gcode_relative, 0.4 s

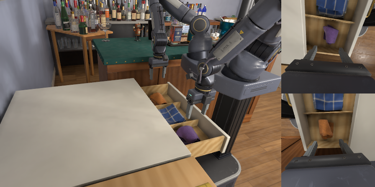R 303 -216 842, 0 3 -100, 100 -2 0, 74. L 329 188 841, 0 -4 -100, -100 2 0, 74. Base. Camera 837 680 1301, -37 -79 -49, -91 41 4

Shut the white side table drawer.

T1 G91 G1 X16.0 Y-21.9 Z39.8 A0.0 B0.0 C0.0 S69.8
T2 G91 G1 X18.8 Y17.6 Z39.7 A0.0 B0.0 C0.0 S69.9
